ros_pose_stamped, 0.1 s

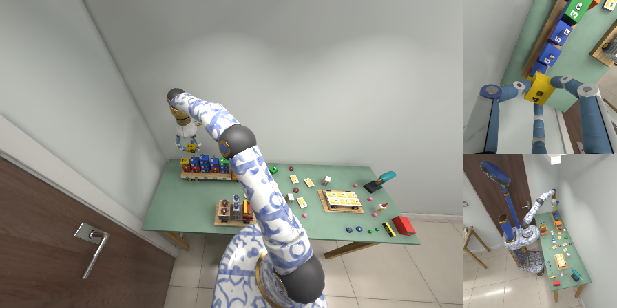R 530 384 257, 0 0 -100, -100 0 0, 40, tips 0 -25 144, 27 12 146, -27 12 146. Base. Camera 18 157 800, 66 4 -75, 6 -100 0
pose: {position: {x: 0.5303, y: 0.3840, z: 0.2572}, orientation: {x: 0.709, y: -0.705, z: 0.001, w: 0.001}}
gripper: {position: 0.0404}
thumb: {thumb_x: 0.0000, thumb_y: -0.0247, thumb_z: 0.1444}
index: {index_x: 0.0274, index_y: 0.0125, index_z: 0.1458}
middle: {middle_x: -0.0270, middle_y: 0.0124, middle_z: 0.1458}
base: {forward: 0.0000, left: 0.0000, turn_left: 0.000}

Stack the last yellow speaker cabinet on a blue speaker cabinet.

pose: {position: {x: 0.5310, y: 0.3851, z: 0.2394}, orientation: {x: 0.708, y: -0.706, z: 0.000, w: -0.002}}
gripper: {position: 0.0256}
thumb: {thumb_x: 0.0000, thumb_y: -0.0198, thumb_z: 0.1428}
index: {index_x: 0.0106, index_y: 0.0076, index_z: 0.1398}
middle: {middle_x: -0.0101, middle_y: 0.0077, middle_z: 0.1398}
